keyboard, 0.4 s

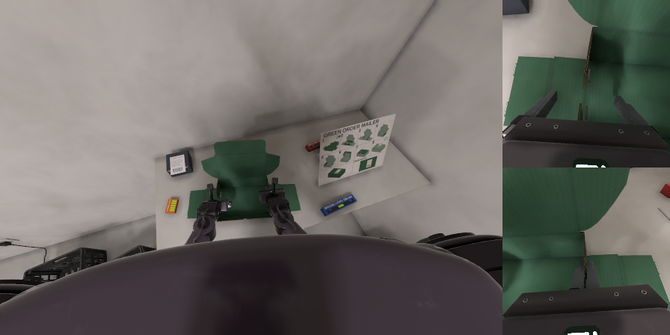R 86 785 349, -8 72 69, 99 0 11, 2. L -162 804 283, -3 88 47, 100 0 7, 110. Base. Head -5 59. Camera 1637, 0 86 52, 100 0 0

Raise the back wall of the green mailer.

R> x2 L> a1 f10 w15 x1
